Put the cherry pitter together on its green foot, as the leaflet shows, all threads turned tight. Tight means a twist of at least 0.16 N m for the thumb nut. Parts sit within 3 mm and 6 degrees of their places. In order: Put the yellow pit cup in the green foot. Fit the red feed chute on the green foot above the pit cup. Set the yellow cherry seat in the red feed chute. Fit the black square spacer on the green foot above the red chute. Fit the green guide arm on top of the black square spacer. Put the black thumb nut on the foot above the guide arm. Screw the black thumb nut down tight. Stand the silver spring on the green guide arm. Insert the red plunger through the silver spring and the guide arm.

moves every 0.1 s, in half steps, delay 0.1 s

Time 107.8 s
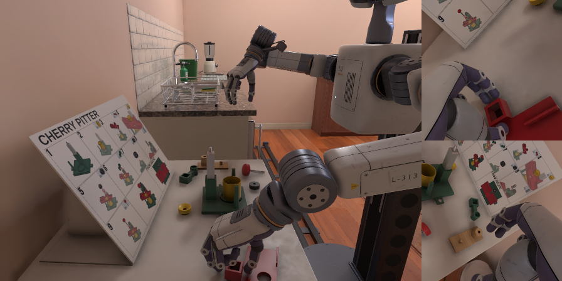C519 R526540477500600500418500442062t515508625i524585626m506586625r490540566l479539559e553508573 L511592347500600500597500474035t516478624i523428625m506427625r490460565l479461559e613525337

Lt499508501
Lt500496500i501506499m500504500
Lt500494500i500507500
hold
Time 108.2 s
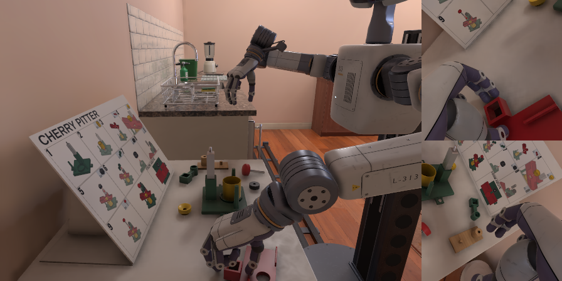C519 R526540477500600500418500442062t515508625i524585626m506586625r490540566l479539559e553508573 L511592347500600501597500474039t515480624i523426626m506425625r490460566l479461560e613525337

Lt500496500i500505500m500504500
Lt500496500i500506499m500504500
Lt500501500i500501500m500504501
Lm500505501
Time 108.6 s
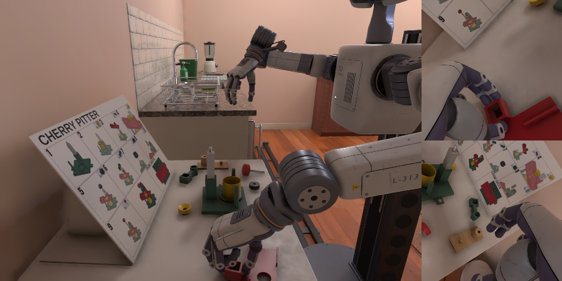C519 R526540477500600500418500442062t515508625i524585626m506586625r490540566l479539559e553508573 L511592347500600501597500474027t515475625i524433626m506432625r490460566l479461560e613525337

Lt500494498i499504499m500501499
Lt501484496i499508498m500504497r500500498l500500498
Lt502476494i499511497m500507496r500500497l501500497
L499494502t502477494i499511497m500509497
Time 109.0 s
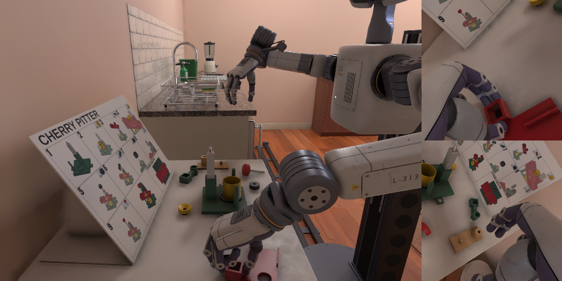C519 R526540477500600500418500442062t515508625i524585626m506586625r490540566l479539559e553508573 L511592347500600501597500474025t515474624i523434626m506433625r490460565l478461559e613525337

L499474504i499512497m500509497r500500497l501499497
L498452513500498500500r500500497
L494434539500496500500l500500498
L489428564500492500500t503479493r500500497l500500498
